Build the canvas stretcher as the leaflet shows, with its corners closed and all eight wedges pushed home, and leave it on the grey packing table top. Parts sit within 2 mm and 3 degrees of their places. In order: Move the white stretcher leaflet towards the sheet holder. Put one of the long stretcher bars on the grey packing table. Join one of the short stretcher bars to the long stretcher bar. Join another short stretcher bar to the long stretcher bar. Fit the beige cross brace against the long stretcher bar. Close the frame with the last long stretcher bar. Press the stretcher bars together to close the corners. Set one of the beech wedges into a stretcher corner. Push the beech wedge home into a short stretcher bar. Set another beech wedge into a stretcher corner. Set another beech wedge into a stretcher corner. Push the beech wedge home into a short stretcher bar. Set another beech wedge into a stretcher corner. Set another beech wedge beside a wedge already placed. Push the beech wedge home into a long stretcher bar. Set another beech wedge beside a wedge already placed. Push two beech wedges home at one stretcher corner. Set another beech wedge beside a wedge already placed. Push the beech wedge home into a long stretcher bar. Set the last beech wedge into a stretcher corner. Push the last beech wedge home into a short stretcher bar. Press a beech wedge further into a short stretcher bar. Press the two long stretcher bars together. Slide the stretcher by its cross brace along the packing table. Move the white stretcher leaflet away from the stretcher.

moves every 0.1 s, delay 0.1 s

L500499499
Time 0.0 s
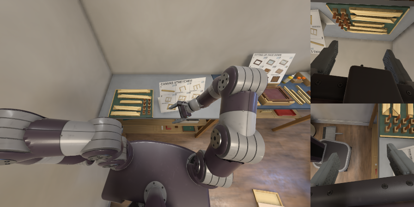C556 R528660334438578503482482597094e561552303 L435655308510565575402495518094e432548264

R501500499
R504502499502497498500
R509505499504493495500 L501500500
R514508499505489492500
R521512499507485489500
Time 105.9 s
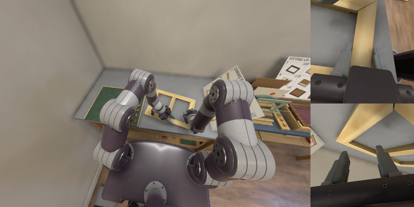C556 R561667344513566574405531489054e554559297 L536680332564570470463494407041e487575328

R504501482504531520500
R504502484505528518500
R503505487504522514500
R502512492503513508500
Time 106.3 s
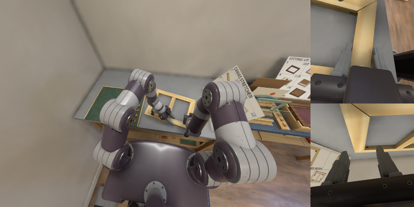C556 R563668337525567570405504530054e549560297 L536680332564570470463494407041e487575328

R501516496501506503500
R500510499500502501500
R499503499
hold
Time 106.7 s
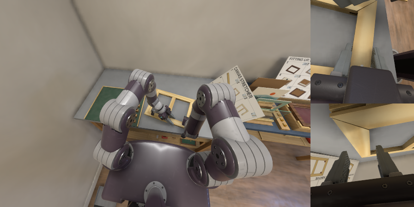C556 R563673336527567569407500536054e548565300 L536680332564570470463494407041e487575328

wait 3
R499499500
hold
hold
R499500499
R499503496499501501500
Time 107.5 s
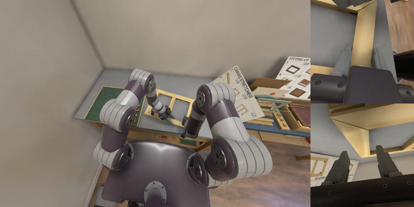C556 R563673337527567569407500536054e547565300 L536680332564570470463494407041e487575328

R499507494497501502500
R499512494497501502500
R499514496
R499513498
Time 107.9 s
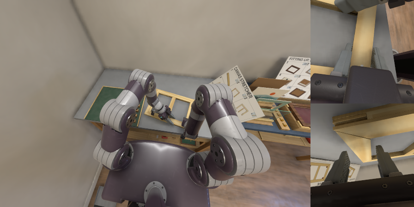C556 R563678335526570567407499537054e547568302 L535680332564571470463494407041e487575328

R499509499
R499505498499500500500
hold
hold
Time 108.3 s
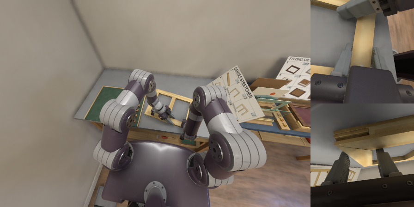C556 R563681335526570566407500537054e547571304 L536680332564571470463494407041e487575328

R500499499500500500460
R500499499500500500460
R499499499500500500461
hold
hold
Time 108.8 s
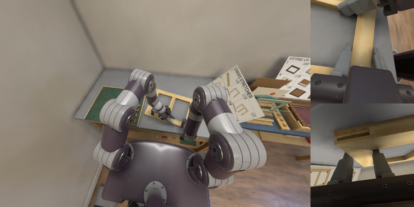C556 R563681334526570566407500537040e547571303 L536680332564570470463494407041e487575328

hold
R500499499
hold
hold
hold
L499499499
R501499499
hold
L498499500
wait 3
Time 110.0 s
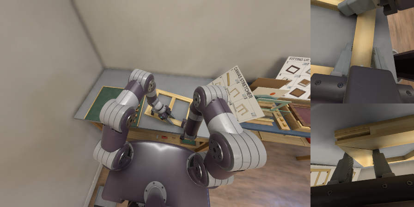C556 R563681335526570566407500537040e547571303 L535680332564570470463494407041e487575328

hold
R501499499
hold
R501499498
hold
hold
hold
R501499499
hold
hold
R500499499500500500500
hold
hold
L499499499
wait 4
R500499499500500500515 L499499499500500500515
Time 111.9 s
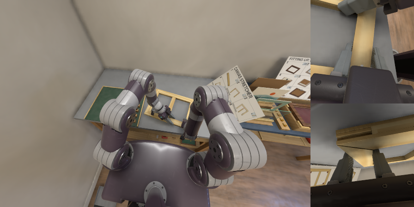C556 R563681334526570566407500537040e548571303 L535680332564570470463494407041e487575328

hold
hold
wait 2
R500495499 L500496499
R500490499 L499491499
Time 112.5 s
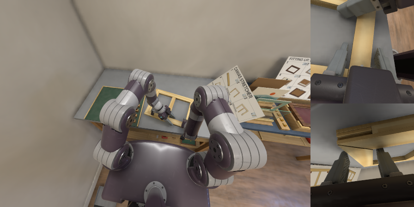C556 R563680334526570566407500537055e548570303 L535680332564570470463494407056e486575328

R500486499 L499485499
R500482498 L500481499
R498477499501499500500 L499478500500499500500
R495477500501495500500 L495477503500495500500
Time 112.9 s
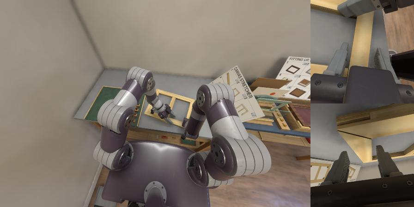C556 R563674334526570566407499537055e548562298 L535673332564570470463494407056e485568325

R486485502500484500500 L486484510501484500500
R477493503500473500500 L477493518501474500500
R472498503500467500500 L470498523501467500500
R469499502500464500500 L467499525502464500500
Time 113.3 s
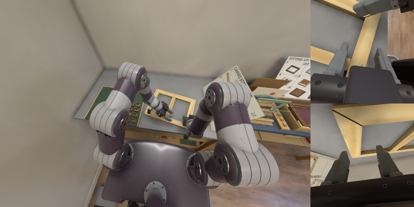C556 R556668335506570571400500509055e554558295 L528668339570570490491495401056e476562321

R468499501500462500500 L465500525502463501500
R469499500500462500500 L464500525502463501500
R469500500501462501500 L463500525502463501500
R470500499501462501500 L461500525501463502500
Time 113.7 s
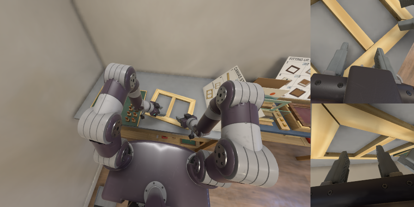C556 R543668336469570564410501456055e562558296 L512668350565570530545497411056e470560316

R471500498500462501500 L460500525501462502500
R472500497500463500500 L460500523501463502500
R476502496500468500500 L465502520501468502500
R482506496500474500500 L472506515501474502500
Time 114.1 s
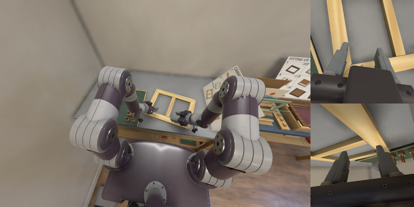C556 R531668335441571539446501416055e564559303 L495668360539571559585498447056e469560311

R489512498500485501500 L484512508501485502500
R495515499500494501500 L494515503501494502500
R499510499 L499510500
R500503499
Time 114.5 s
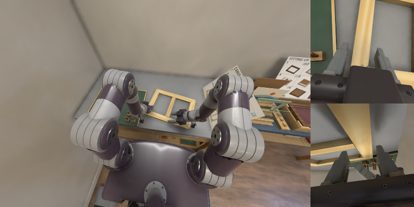C556 R527674335434570526464501407055e564565308 L489673363526571566593500464056e471565314

hold
hold
R500501498499500500500 L501501500
R500504497 L502503501500499499500
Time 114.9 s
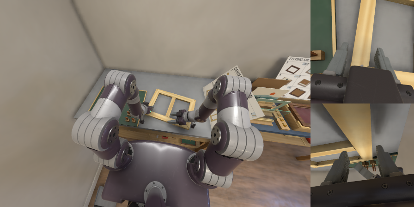C556 R527674335434570526464501407055e564565309 L490674363526571566593500464056e471565314

R499509498 L502508501
R499513498 L501511500
R500512499 L500511500501500500500
R500508499500500499500 L500509499
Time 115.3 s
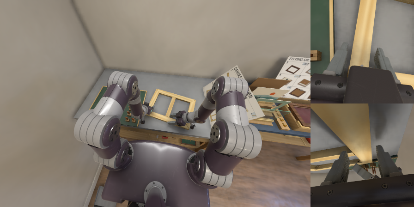C556 R527679334434570526464500407055e565569311 L490678364526571566593499464056e473569317

R500504499 L499505498
hold
hold
R500500499500500500460 L500499499500500500460
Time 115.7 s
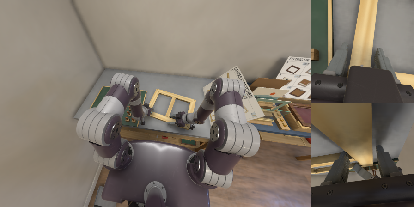C556 R527680334434571526464500407055e565570311 L490680364526570566593500464056e473571317

R500500499500500500460 L500499500500500500460
R500499499500500500460 L500499500500500500460
R499499499500500500490 L500499500500500500490
R499499499500500500490 L500499500500500500490
R500499498500500500490 L500499499500500500490
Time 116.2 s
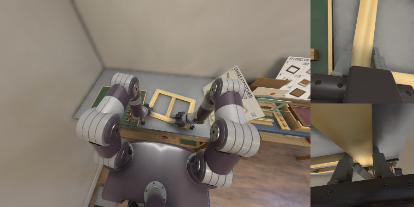C556 R527680334434571526464500407040e565571311 L490680364526570566593500464040e473571317

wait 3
R500499499
L499499500
hold
R501499499
L499499500
R501499498 L498499500
R501499498
hold
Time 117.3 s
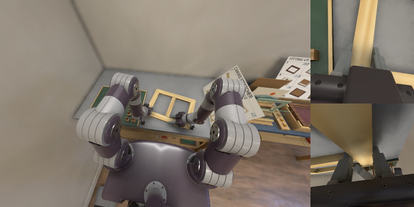C556 R527681334434571526464500407040e565571311 L490680364526570566593500464040e472571317

hold
R500499499 L500499499500500500500
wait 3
R499499499500500500515 L500499499500500500515
hold
hold
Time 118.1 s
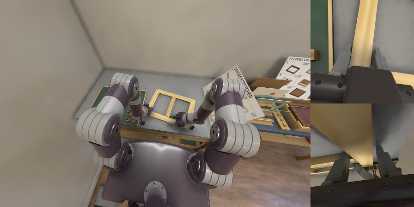C556 R527680334434571526464500407055e565571311 L490680364526570566593500464055e472571317

hold
R500498499 L499498499
R501494499 L499494499
R501490499 L499490499
R501485499 L499485499
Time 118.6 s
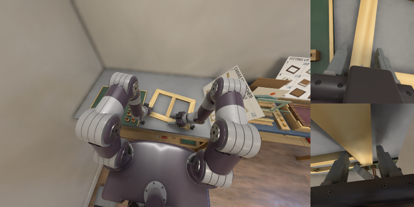C556 R527678334434571526464500407055e565568310 L490678364526570566593500464055e472568316

R500481499 L500481499
R501477502 L502477498500501500500
R504479510 L508479495500507500500
R510487527 L520486489500519500500
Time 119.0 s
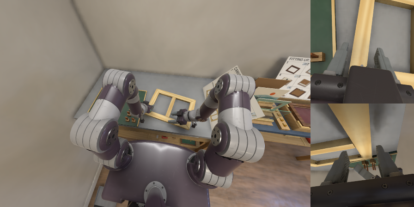C556 R528670336434571526463500407055e564561307 L491669363529570565592500460055e471561311

R516494542 L530494483500528499500
R521498551 L536498479500534499500
R522499555 L537500475500537499500
R522500555 L537500473500538499500
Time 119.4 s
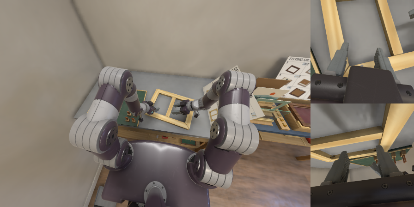C556 R536668357434571525464499407055e568565313 L506667355555570545564500423055e469560312

R522499555 L536499472500538499500
R523499555 L535499472500538499500
R521500552 L534499472500538499500
R518502545 L533500472499538499500
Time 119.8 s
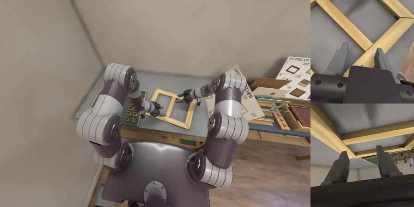C556 R545668380434571524465499406055e572575322 L521667343570570510513501401055e474561318

R514506534 L530501473499536500500
R507513518 L525503476500532500500
R502514505 L518506482500524499500
R499508500 L509513490499513499500
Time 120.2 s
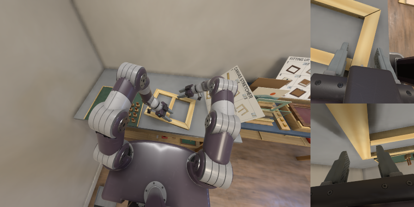C556 R549673390434571525464499407055e574585325 L532669334567571478468501405055e481564322

L502515495
L500508498
R499499499
hold
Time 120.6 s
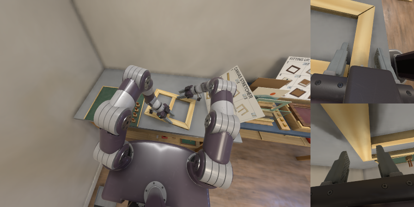C556 R549674390434571525464500407055e574586326 L533673333567570475464500407055e483568324

hold
R498501500 L500502500501501500500
R497503500 L500505500
R498508500 L500510499
R498512499 L500513498
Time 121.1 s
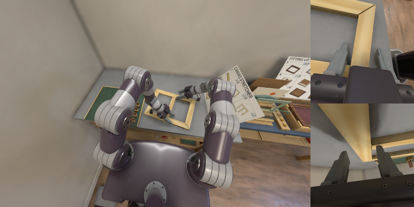C556 R548676390434571525464500407055e574587326 L533676333566571475463501407055e484570325

R499512499 L499512499
R499509499 L499509500
R499504499 L499505499
hold
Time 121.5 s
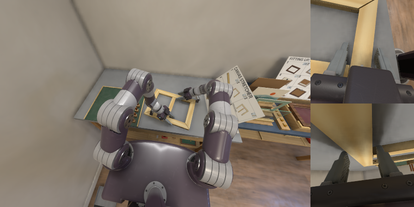C556 R548680390434571525464500407055e574591327 L533680333566570475463501407055e485574327

R500499499
R500499499500500500460 L500499499500500500460
R499499499500500500460 L500499499500500500460
R499499499500500500460 L499499499500500500460
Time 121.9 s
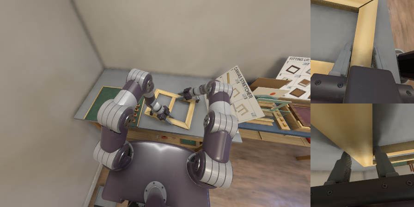C556 R548680390434571526464500407039e574591327 L533680333566571475463501407040e485574327

R499499499500500500490 L499499500501500500490
R499499499500500500490 L499499500501500500490
R499499499500500500490 L499499500500500500490
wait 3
R499499498 L500499500
R498499497 L500499501
R498499496 L501499502
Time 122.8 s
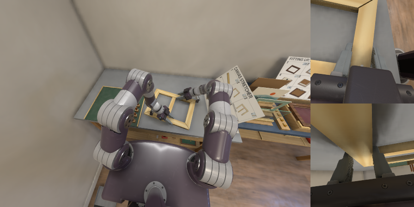C556 R548680390434571526464500407040e574591327 L533680333566571475463501407040e485574327

R498499495 L501499503
R497499494 L502499504
R497499494 L502499505
R496500493 L502499505
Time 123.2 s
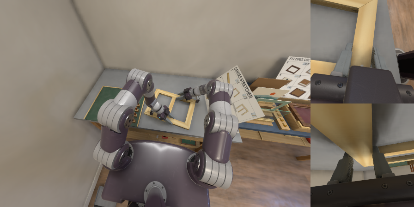C556 R548680390434571526463501407040e574590327 L534680333566571474463500407040e485574327

L502499505
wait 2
R497501494 L501499504
R497501496 L501499503
R498500497 L500499501
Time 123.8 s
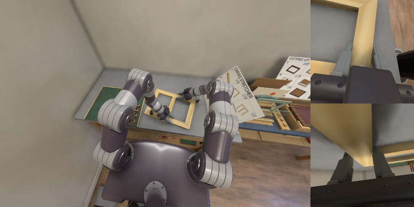C556 R548680390434571526463501407040e574590327 L533680333566571473463500407040e485574327

R498500498 L500499500
R499499499
L500499499
hold
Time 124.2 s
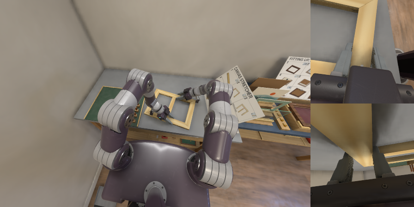C556 R548680390434571526464500407040e574590327 L534680333566571474463500407040e485574327

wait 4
L499499499
hold
L499499499501500500500
hold
R499499498500500500512 L499499499501500500512
hold
hold
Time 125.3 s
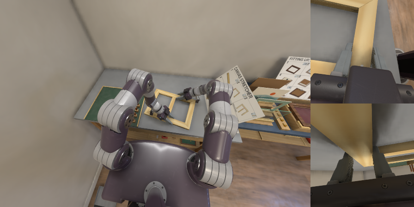C556 R548680390434571526464500407052e574590327 L533680333566571475463501407052e485574327

hold
R500498500 L500498500
R500495500 L500495499
R499491499 L499491499
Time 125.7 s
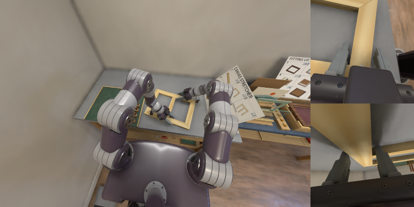C556 R548680390434571526464500407052e574590327 L534680333566571475464501407052e485573326

R499486498 L499487499
R499482498 L499482499
R499476500 L500477498
R499471500 L499473498499499500500
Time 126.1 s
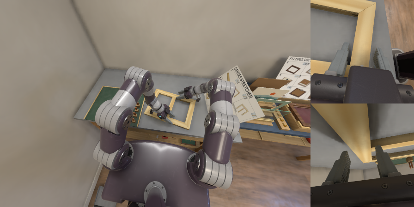C556 R548674390434571526464500407052e573584325 L533673333566571475464501407052e483567323

R499461499 L495466499497496500500
R499451499 L490462499495490501500
R499443499 L482473498489480503500
R499439497 L474488497483471504500
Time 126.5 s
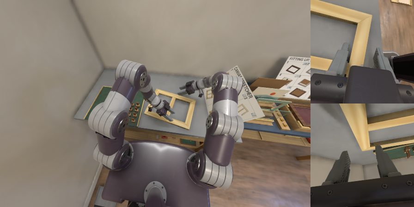C556 R548656390434571526463500407052e572571320 L530659333568571479475495403052e477555316

R501441490500500500500 L470497498481467503500
R504449479500501500500 L469500499481466502500
R508465462499503500500 L469500498480466501500
R512481447499504500500 L469499497480467500500
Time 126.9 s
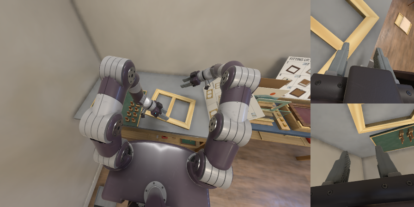C556 R550633384435571528461501408052e571554308 L518658333572569494524468408052e469552314

R514492440499505501500 L469499498480467499500
R514497439499505500500 L470500498480466498500
R514500439499504500500 L469500499480466497500
R514500438499504500500 L468500499481467496500
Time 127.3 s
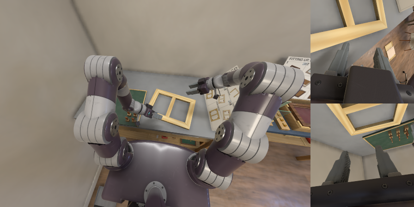C556 R556629359437571533454501411052e571542290 L504657332573568510560443444052e459550313

R513500438498504500500 L468500499481467495500
R513500440498504500500 L468500499481466493500
R512500446498504500500e498495482 L468500499481466492500e476501490
R510501454498503500500e496491476 L468500499481467491500e477501485
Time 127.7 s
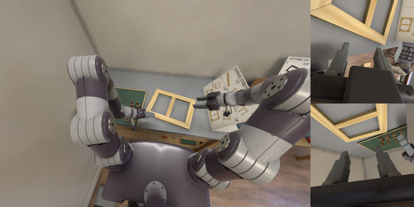C556 R563629334440570537447500415052e570536275 L490657332570566527569428497052e448550311

R507501465499503499500e495495480 L468500499482467490500e477501484
R504501475e496497486 L468500499482467490500e478501483
R502500487e499498494 L467500499483467489500e478501484
Re500500498 L467500499484467487500e478502483
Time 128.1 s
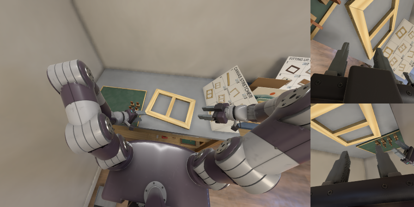C556 R566629321442571540444500417052e568534269 L476657332563565543546425546052e438551304

R500500499499500500500 L467500500484467486500e478502484
L466500499485467485500e478501485
L466500499486467484500e481502483
L466500499487467484500e483502483
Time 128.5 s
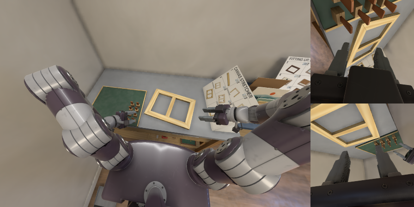C556 R566629320442571539444499417052e568534269 L461657331552563557499434575052e429552297

L466500498488467483500e483501484
L466500498488467482500e485501484
L465500498489467481500e487502484
L465500498491467481479e487502485
